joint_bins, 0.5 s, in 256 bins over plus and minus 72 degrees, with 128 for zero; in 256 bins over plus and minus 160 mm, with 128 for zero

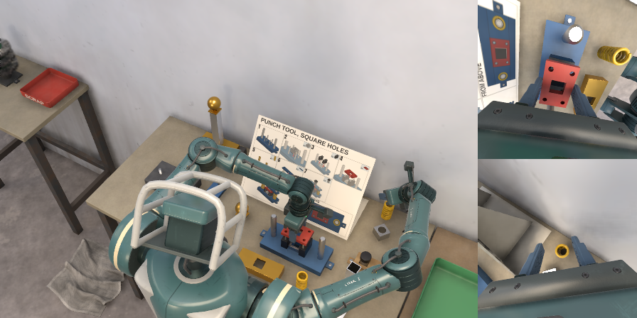R joints 105 42 -122 58 -40 49 -49, 669 -301 126, 43 44 -79, 71 -70 0, 54. L joints 104 -3 -101 84 106 -81 -6, 400 -98 112, 0 1 -100, -100 1 0, 56. Torso joints 317. Base. Camera -396 -442 1429, 55 38 -75, 52 -85 -5

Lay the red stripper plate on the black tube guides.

128 128 128 128 128 128 128 126 128 128 127 128 128 129 128 106 127 128 128 128
